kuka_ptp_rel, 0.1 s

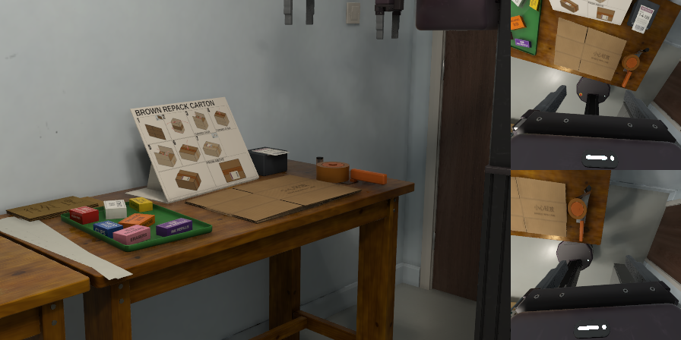R joints -15 123 16 124 -69 25 138, 385 -338 474, 0 0 -100, 0 -100 0, 110. L joints 122 6 -112 80 -78 34 161, 512 4 519, 0 0 -100, 0 -100 0, 110. Torso joints 925. Base. Camera -506 1778 520, 54 -82 -21, -84 -55 0

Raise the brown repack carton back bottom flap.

R: PTP_REL {A1 1.07, A2 -2.78, A3 -2.40, A4 -0.02, A5 1.00, A6 -2.23, A7 -2.57}
R: GRIP(70.0)
L: PTP_REL {A1 -1.22, A2 1.04, A3 -0.73, A4 -1.37, A5 2.72, A6 1.32, A7 -2.27}
L: GRIP(70.0)
